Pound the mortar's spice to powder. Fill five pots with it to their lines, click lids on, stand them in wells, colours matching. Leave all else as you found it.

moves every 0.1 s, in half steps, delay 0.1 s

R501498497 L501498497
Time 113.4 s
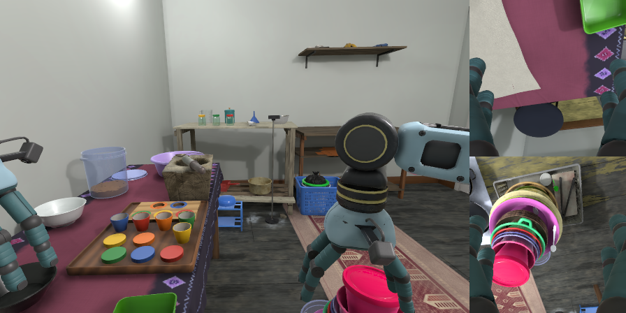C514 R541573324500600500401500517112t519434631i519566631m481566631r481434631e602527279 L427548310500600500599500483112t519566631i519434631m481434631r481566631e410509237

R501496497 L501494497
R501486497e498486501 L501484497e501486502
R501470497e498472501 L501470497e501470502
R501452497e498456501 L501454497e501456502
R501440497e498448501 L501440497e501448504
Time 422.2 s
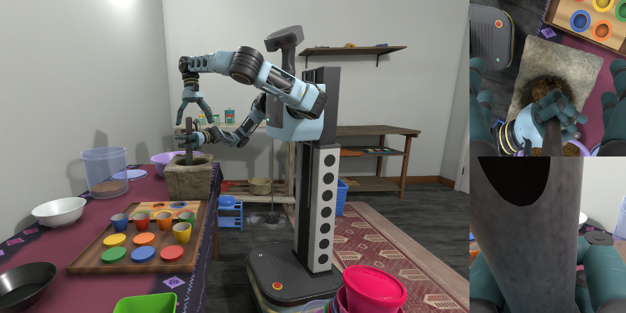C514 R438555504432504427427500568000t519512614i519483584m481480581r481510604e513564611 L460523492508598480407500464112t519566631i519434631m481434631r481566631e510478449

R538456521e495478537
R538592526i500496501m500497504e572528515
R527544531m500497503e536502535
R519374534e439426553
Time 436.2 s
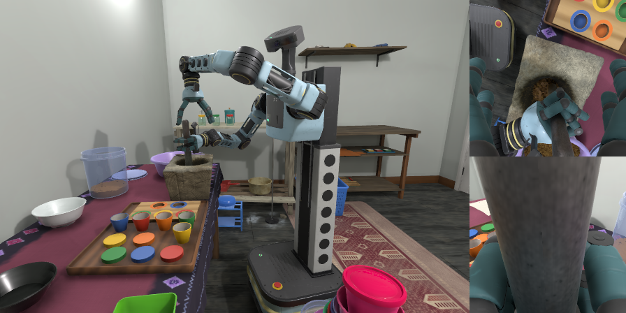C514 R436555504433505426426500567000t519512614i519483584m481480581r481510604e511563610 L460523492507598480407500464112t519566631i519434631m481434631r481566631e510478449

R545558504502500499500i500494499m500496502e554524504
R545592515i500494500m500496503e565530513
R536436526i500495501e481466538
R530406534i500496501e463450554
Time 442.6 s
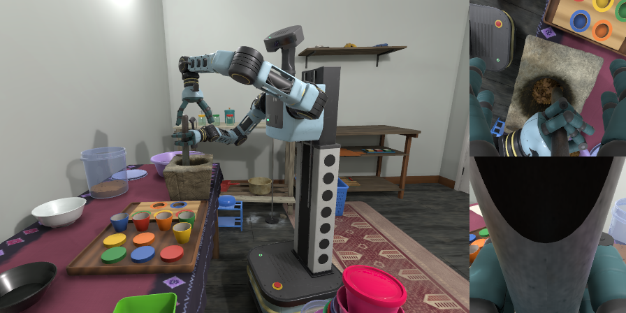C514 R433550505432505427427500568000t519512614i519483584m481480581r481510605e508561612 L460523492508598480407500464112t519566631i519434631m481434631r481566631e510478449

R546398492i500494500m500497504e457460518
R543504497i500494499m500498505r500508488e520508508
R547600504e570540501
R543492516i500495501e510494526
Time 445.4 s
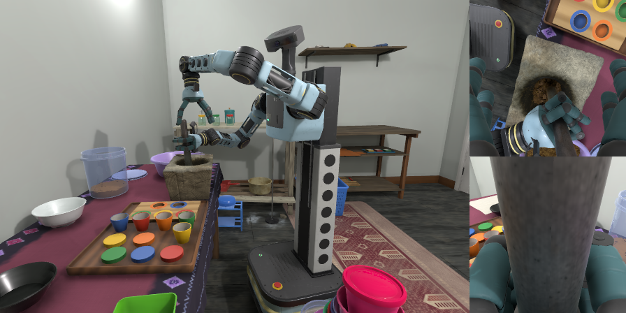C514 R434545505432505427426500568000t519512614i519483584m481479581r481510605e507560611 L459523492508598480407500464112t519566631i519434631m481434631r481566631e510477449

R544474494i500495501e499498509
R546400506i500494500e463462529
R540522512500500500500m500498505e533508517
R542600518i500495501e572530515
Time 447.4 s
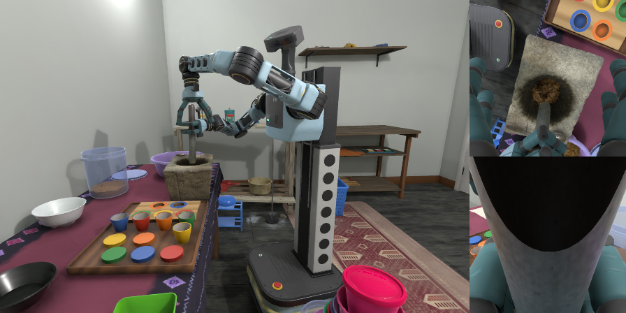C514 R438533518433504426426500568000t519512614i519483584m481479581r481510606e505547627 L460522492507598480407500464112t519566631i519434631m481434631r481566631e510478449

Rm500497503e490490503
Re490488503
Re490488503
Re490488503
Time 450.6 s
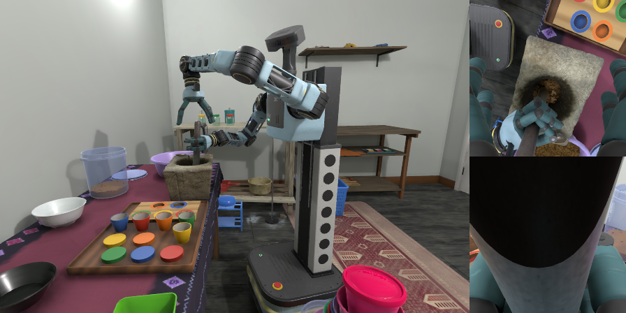C514 R442545516432503426426500568000t519512614i519483584m481479581r481510605e512554625 L460523491508598481407500464112t519566631i519434631m481434631r481566631e510478449

R472582511e514518491
R474414498m500496502e432440516
R474402492i500495500m500496502r500509488e421438515
R466546486i500494499m500497503e494520468
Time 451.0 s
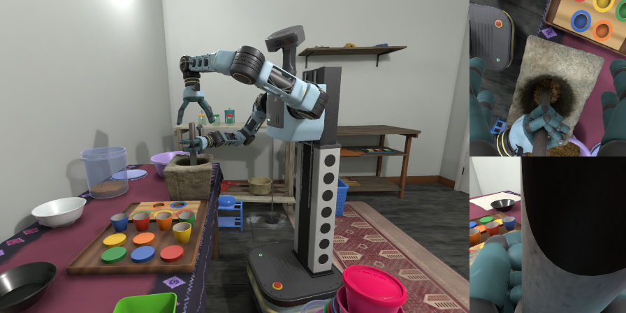C514 R436548517432504427427501568000t519512614i519483584m481479581r481509606e510553624 L460523492507598480407500464112t519566631i519434631m481434631r481566631e510478449

R476604478i500494500r500509488e519548456
R486466471i500495501m500498504e454482481
R495404466e423448497
R493524460i500494499m500498505e486516464
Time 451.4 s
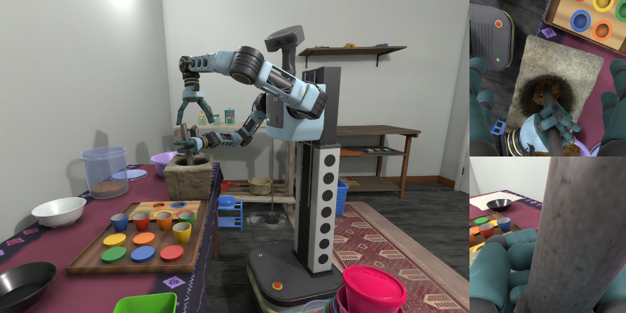C514 R431550514432505427426500568000t519512614i519483584m481479581r481509605e507555619 L460523492507598480407500464112t519566631i519434631m481434631r481566631e510478449

R506602460i500494500m500498505r500509488e526550450
R517476461i500495501e474496477
R529402466i500494499m500499506e445460499
R531518467r500509488e514520477
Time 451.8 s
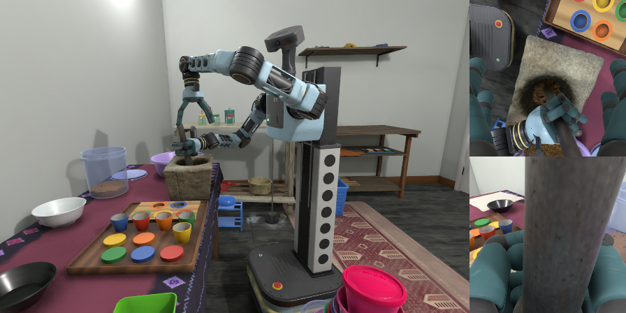C514 R432551508432505427427500568000t519512614i519483584m481479581r481510605e505557614 L460523492507598480407500464112t519566631i519434631m481434631r481566631e510478449

R540596474e553550470
R542474487i500495501e496498501
R547402497i500494500m500498505e459460524
R543518503i500494499r500508488e530514509
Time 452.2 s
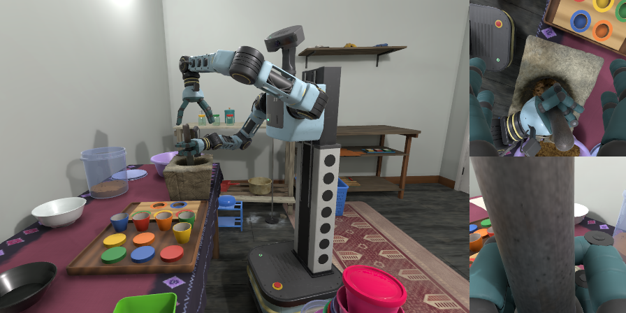C514 R437550504432505427427500568000t519512614i519483584m481480581r481511604e507560612 L460522492507598480407500464112t519566631i519434631m481434631r481566631e510477449

R545598511e571538506
R536472522i500495501m500497504e500482534
R533402531i500496501m500497503e460444551
R522510535m500496503e524490536
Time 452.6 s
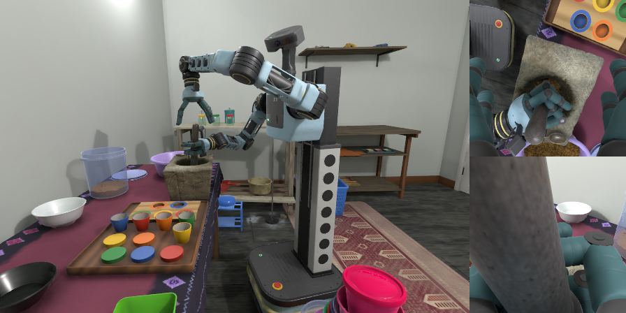C514 R443550506432505427427500568000t519512614i519483584m481480581r481511604e510560616 L460522492507598481407500464112t519566631i519434631m481434631r481566631e510478449

R520608536m500496502e576526520
R510498537e505474541
R505348534e417404556
R500322525m500496502e401396551
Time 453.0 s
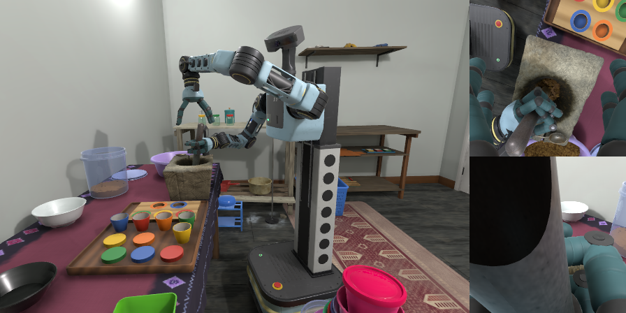C514 R445552512432505427427500568000t519512614i519483584m481479581r481510605e513558622 L460522492507598481407500464112t519566631i519434631m481434631r481566631e510478449

R506382513m500496502e432426530
R509452503e469464514
Re485484505
Re490490503
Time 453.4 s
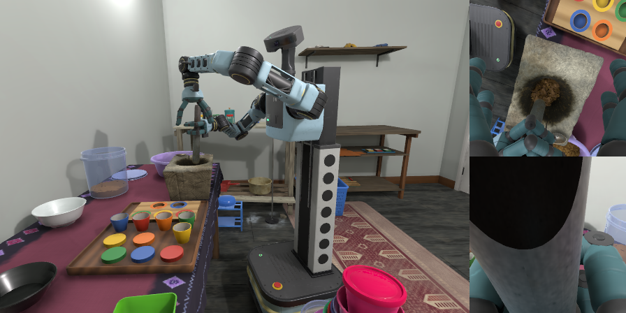C514 R445533514432505427426500568000t519512614i519483584m481479581r481510605e506549625 L460523492508598480407500464112t519566631i519434631m481434631r481566631e510478449

Re490492503
Re490492503
Re489490504
R504502501e495492504
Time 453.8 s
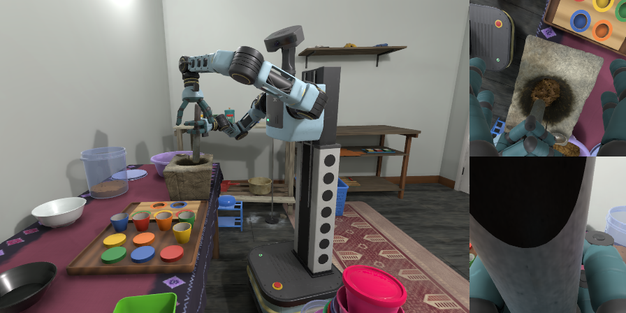C514 R445533514432504426426500568000t519512614i519483584m481479581r481510605e506550625 L459523492508598480407500464112t519566631i519434631m481434631r481566631e510478449

R494600508e546536500
R485722518e617594473
R482664523e582562486
R481472519m500496503e473464521
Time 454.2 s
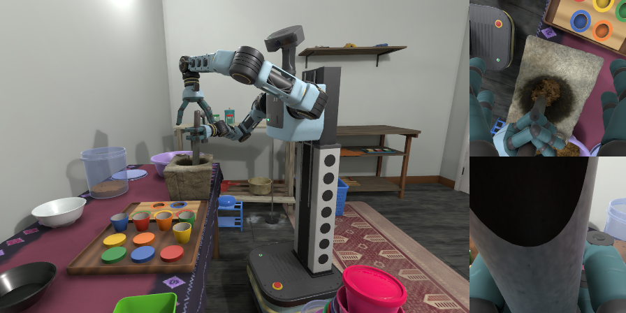C514 R442552516432504426426500568000t519512614i519483584m481479581r481510605e518560622 L460523492507598480407500464112t519566631i519434631m481434631r481566631e510478449

R476404516r500509488e424424537
R464532512m500497504r500509488e483492499
R470612503r500509488e521534474
R474504490m500498505e467484494
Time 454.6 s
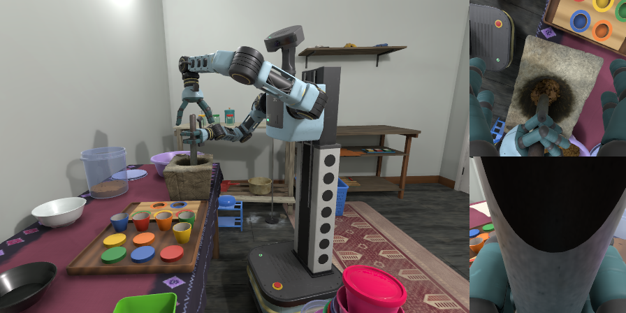C514 R437551518432505427427500568000t519512614i519483584m481479581r481509605e515558622 L459523492508598480407500464112t519566631i519434631m481434631r481566631e510478449

R479382481
R475478474i500494499
R480606471m500499506
R493532465i500495501
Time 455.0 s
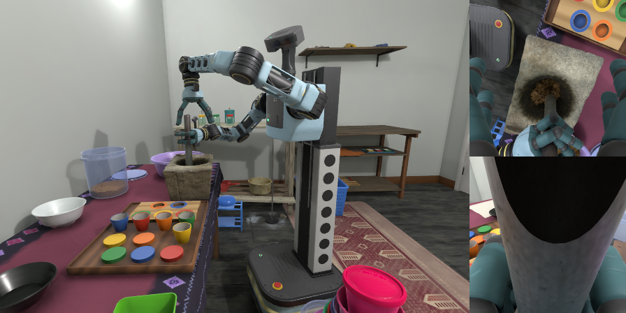C514 R432548515432505427427500568000t519512614i519483584m481479581r481510605e509557619 L459523492508598480407500464112t519566631i519434631m481434631r481566631e510478449

R507398462
R512470458i500494499
R518596458
R527532466i500495501e515532468
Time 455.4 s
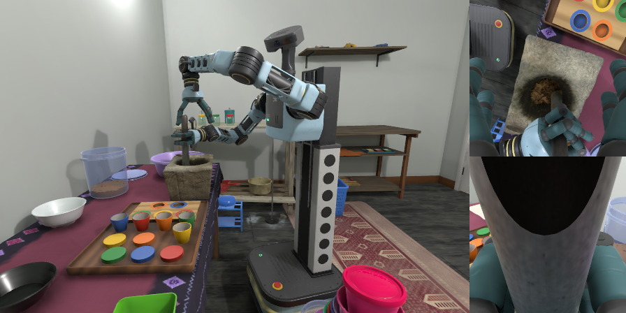C514 R431548509432505427427500568000t519512614i519483584m481480581r481510605e508560613 L460523492508598480407500464112t519566631i519434631m481434631r481566631e510478449

R538398473m500498506r500509488e458476495
R539470479i500494499m500499506e501504496
R545596483m500498505e566546477
R545532496i500494501e530518503
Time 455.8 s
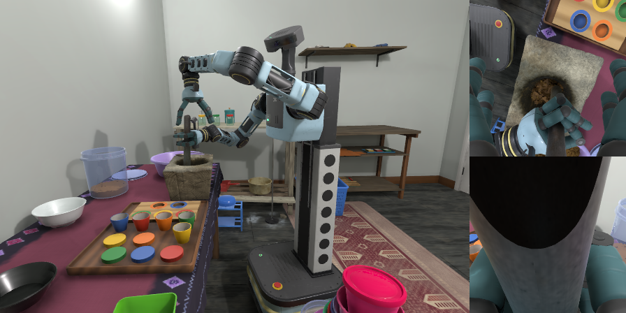C514 R436548504432505427427500568000t519512614i519483584m481480581r481511604e511563610 L459523492508598480407500464112t519566631i519434631m481434631r481566631e510478449

R547394508i500495501m500497504e461462529
R541470516i500494499m500498505r500508488e506488532
R540596521i500495501m500497504e574528514
R531528530m500497503e530498534
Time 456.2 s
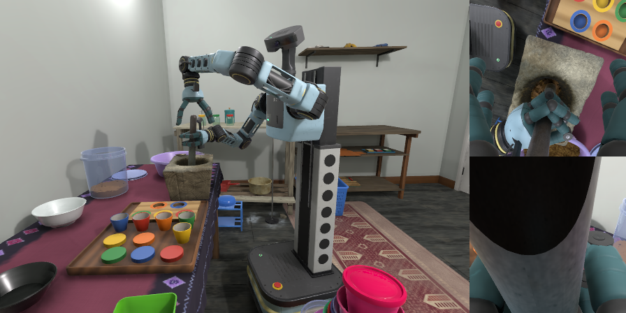C514 R442548505432505427427500568000t519512614i519483584m481480581r481511604e515564613 L459523492508598481407500464112t519566631i519434631m481434631r481566631e510478449

R524392536i500496501e453440555
R511464541m500496502e491466549
R508602537e565516519
R499550536m500495501e527492531
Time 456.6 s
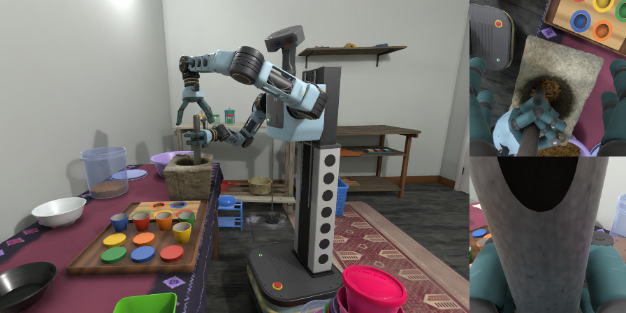C514 R445548511432505427427500568000t519512614i519483584m481480581r481511604e517562619 L459523492508598481407500464112t519566631i519434631m481434631r481566631e510478449

R491394532e434424551
R477448533m500495501r500509488e455448544
R474590529e529514499
R475576519e515508501
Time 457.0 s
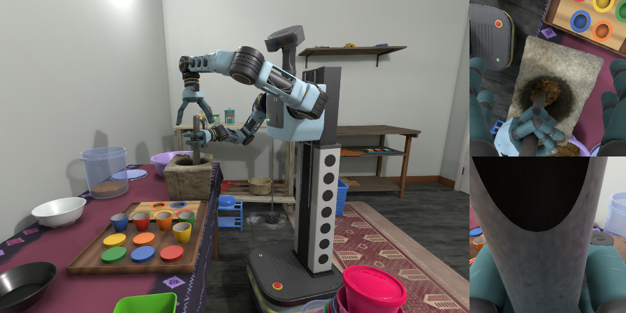C514 R442547516432505427426500568000t519512614i519483584m481479581r481510605e516558623 L459523492508598481407500464112t519566631i519434631m481434631r481566631e510478449

R475408506m500496502e428434523
R471414501m500496503r500509488e420434526
R463562495m500497503e495514477
R472604486m500497504r500509488e512534467
